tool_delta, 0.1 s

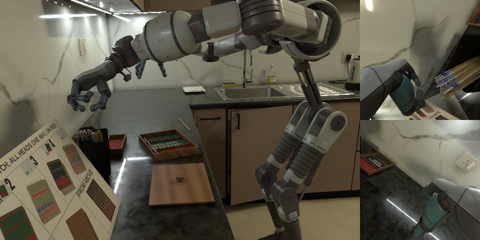R -165 219 1691, 0 100 0, -98 0 -18, 119, tips 21 -14 152, 30 130 154, 6 130 155. L -292 216 894, 2 72 -70, 99 10 13, 3, tips 24 -41 133, 27 -75 136, 9 -54 93. Base. Camera 1284, -1 28 96, 100 4 0

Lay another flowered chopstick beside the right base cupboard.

R501499499500500500500 L518498499493499500500t500500500i500500500m500500500 B500500500
